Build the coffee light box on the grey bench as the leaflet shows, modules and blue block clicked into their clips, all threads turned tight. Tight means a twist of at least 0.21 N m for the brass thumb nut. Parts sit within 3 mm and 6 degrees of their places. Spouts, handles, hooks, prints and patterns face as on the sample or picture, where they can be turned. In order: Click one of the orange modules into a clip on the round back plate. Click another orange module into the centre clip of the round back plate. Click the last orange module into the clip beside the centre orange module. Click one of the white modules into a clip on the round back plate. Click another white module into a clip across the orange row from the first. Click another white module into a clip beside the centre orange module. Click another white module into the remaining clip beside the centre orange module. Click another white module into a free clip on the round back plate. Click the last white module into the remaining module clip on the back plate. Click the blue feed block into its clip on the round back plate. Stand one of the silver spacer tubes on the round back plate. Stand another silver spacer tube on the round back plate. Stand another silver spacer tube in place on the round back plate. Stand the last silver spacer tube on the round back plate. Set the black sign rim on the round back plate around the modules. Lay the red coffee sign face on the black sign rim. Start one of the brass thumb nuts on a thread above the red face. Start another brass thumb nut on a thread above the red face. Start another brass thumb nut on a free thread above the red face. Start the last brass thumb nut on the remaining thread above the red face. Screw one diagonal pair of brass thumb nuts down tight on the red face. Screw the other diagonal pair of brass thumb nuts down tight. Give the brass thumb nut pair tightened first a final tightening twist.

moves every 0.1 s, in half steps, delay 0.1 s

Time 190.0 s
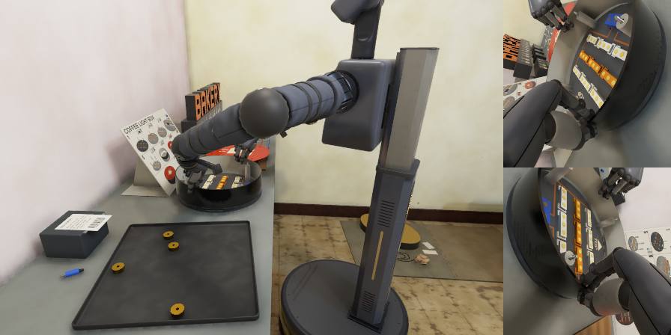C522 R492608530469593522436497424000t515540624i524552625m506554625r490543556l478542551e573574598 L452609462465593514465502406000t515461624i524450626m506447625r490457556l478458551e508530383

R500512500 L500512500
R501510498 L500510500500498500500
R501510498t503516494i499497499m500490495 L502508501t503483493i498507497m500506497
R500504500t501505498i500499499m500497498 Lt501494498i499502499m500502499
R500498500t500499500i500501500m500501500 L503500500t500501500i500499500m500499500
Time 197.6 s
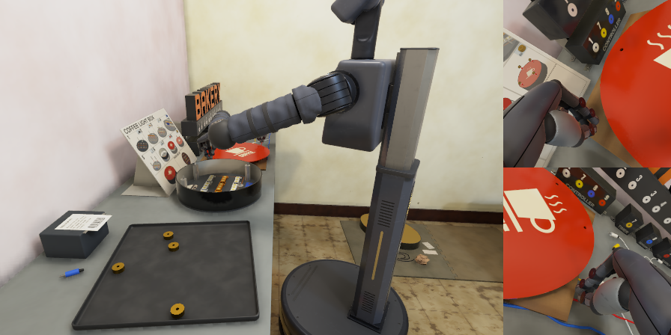C522 R515614632498600501402498520000t514540625i523548625m506550625r490540563l479540557e619563620 L453614562498600501575502433000t515459624i524450625m507450625r490459560l479459554e479562464

R502482501 L500484500
L500496500
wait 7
Ri501502500
R501500498
hold
hold
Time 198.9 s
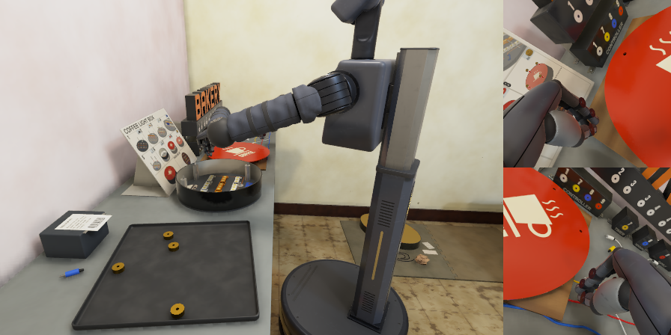C522 R515611632498600501402498520000t514540625i524548625m506550625r490540563l479540557e619562620 L453611562498600501575502433000t515459624i524450625m507450625r490459560l479459554e479560464

hold
hold
Rr500500501
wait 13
Ri500502500
Rt501504499
hold
hold
Rr500500499
hold
R500496500496504499500t501501499i501505501m500502500r499500500 L500496500501496496500t501499499i500499500m500499500r500500501l501501501
R499490502491512498500t501494499i502513502m500508500r500500502l500500501 L500492500502490491500t500506500i501492501m500492500r500501503l500500502
R498492503480528497500t501488500i501512501m500513501r500500502l500500502 L498492499507480482500t500512500i501485501m500486500r500501505l500500502
R498498503467544497500t500488500i501517501m500512500r500500502 L498496499511470473500t500512500i500487500m500487500r500500505l500500502
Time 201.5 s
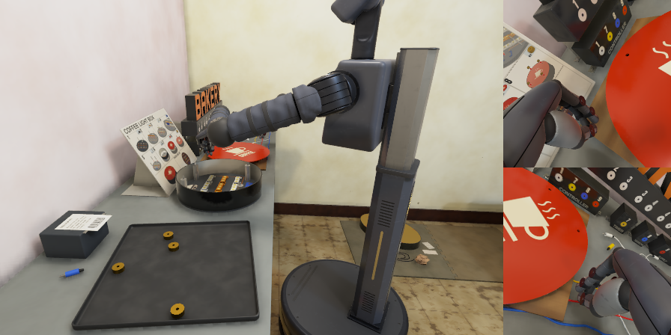C522 R515610632499600495404500527001t515538624i524553626m506555625r490540564l478540557e619561620 L453610562503600503578499438001t515462624i524446626m507445625r490460562l479460556e479560464

R498500503460552496500i500513499r500500502 L498500499511462467500t500508500r500500502l500500502
R498502503460556496500t500498500i500506499m500503500l500499501 L500502497512456466500r500500501
R499502502461560494500e490502500 L500500497513452464500l500500501
R500502503461562492500 L498502496511452463500e505508504
R500500503461560492500 L499502494509452463500
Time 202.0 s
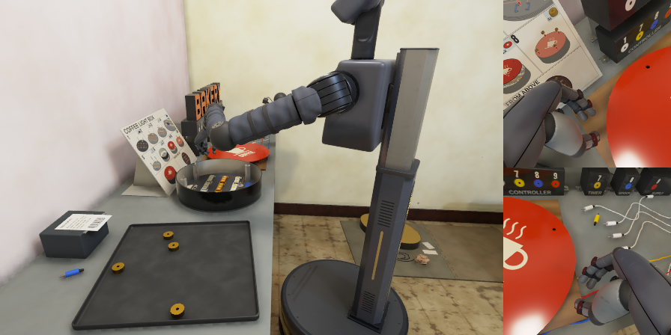C522 R514610631491592461431523568022t515528624i524566626m507565625r490540566l478539559e616563620 L454610562530593521593477472022t515472624i524435625m507435625r490460566l478460558e480564465

R502502501463560491500l501500500 L501502496507450465500l500501501
R501504498465560490500 L502502497505452465500
R500502500466560488500 L502502497502454466500
R500502500467556487500 L500502497501454467500l501500501
R501502498469554488500 L501502498499456469500
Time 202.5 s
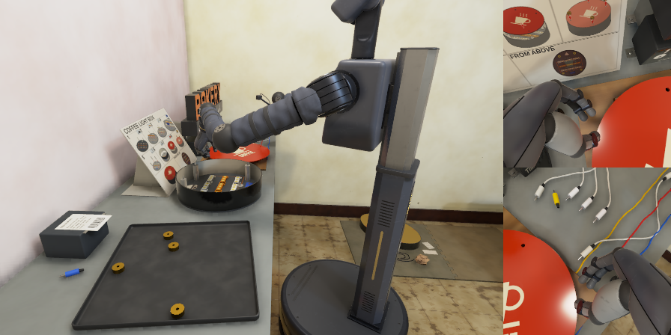C522 R514610631470576442480554582022t515528624i524565626m507565625r490540566l479539559e612565619 L455610562544578544584446512022t515472624i524435625m507435625r490460566l478461559e482566467

R501502498472552488500 L504502498495460471500
R500502497476546486500 L502502497494464472500e502496514
R500500497477542484500 L502500497496466473500
R500500497478540485500 L501500498496468476500
R500500497479536488500 L503500500497472478500
